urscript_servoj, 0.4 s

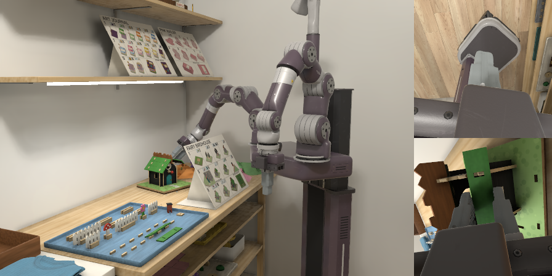R joints 75 50 25 67 70 50 -58, 346 -651 134, 74 1 -67, -63 -33 -70, 27. L joints 25 -12 50 110 1 32 3, 299 298 194, 0 0 -100, 48 -88 0, 0. Torso joints 745. Base. Camera 929 1461 550, -34 -93 -14, -94 34 -1
servoj([1.3144, 0.8692, 0.4412, 1.1725, 1.2159, 0.8723, -1.0200]) # right
rq_move(182) # right
servoj([0.4403, -0.2132, 0.8715, 1.9253, 0.0098, 0.5572, 0.0549]) # left
rq_move(255) # left
set_torso([0.745])
set_base([0.000, 0.000, 0.0000])

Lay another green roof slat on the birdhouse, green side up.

servoj([1.3065, 0.8884, 0.4522, 1.1560, 1.2523, 0.8693, -1.0509]) # right
rq_move(255) # right
servoj([0.4391, -0.2130, 0.8717, 1.9253, 0.0077, 0.5568, 0.0580]) # left
set_base([0.000, 0.000, -0.0001])
